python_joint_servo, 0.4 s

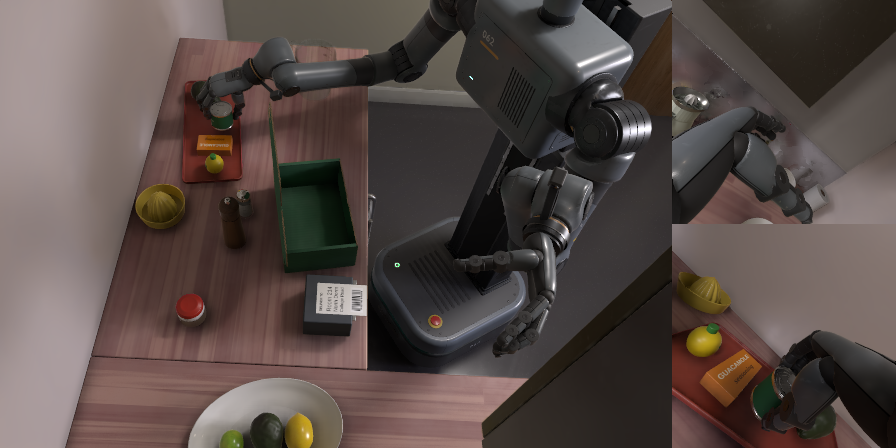R joints 1 21 6 103 3 -53 20, 592 -438 69, 29 -11 -95, 91 -28 31, 52, tips 16 2 124, 26 69 124, 6 71 124, -14 65 121. L joints 14 13 13 144 -17 -80 102, 505 398 452, 98 -13 -13, -13 -99 3, 96, tips 17 13 122, 29 -106 123, 6 -107 125, -18 -107 121. Torso joints 696. Base. Camera 866 572 1135, -30 -46 -84, -88 48 5
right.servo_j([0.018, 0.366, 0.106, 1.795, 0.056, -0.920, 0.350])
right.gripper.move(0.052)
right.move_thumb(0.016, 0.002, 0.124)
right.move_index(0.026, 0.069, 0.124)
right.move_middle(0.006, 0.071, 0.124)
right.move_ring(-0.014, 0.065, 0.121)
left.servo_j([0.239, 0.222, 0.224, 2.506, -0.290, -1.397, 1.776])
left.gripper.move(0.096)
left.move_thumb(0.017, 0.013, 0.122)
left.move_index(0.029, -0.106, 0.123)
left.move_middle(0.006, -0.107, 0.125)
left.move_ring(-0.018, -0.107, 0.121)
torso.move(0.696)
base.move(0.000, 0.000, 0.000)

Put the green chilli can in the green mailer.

right.servo_j([-0.151, 0.500, 0.145, 2.053, 0.460, -0.972, 0.143])
right.gripper.move(0.037)
right.move_thumb(0.017, 0.012, 0.125)
right.move_index(0.025, 0.063, 0.123)
right.move_middle(0.006, 0.069, 0.124)
right.move_ring(-0.015, 0.065, 0.121)
left.servo_j([0.238, 0.221, 0.226, 2.506, -0.288, -1.396, 1.775])
